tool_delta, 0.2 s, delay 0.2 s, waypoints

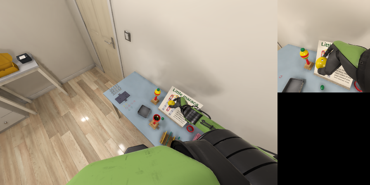R 249 604 329, -42 84 35, 64 0 77, 31, tips 15 15 124, 15 76 125, 6 45 63, -10 43 55. Base. Head -12 55. Camera 863, 0 82 57, 100 0 0

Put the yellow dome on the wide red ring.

R489451508518500473484t501513499i501488498m500499500r500499501 B500500501
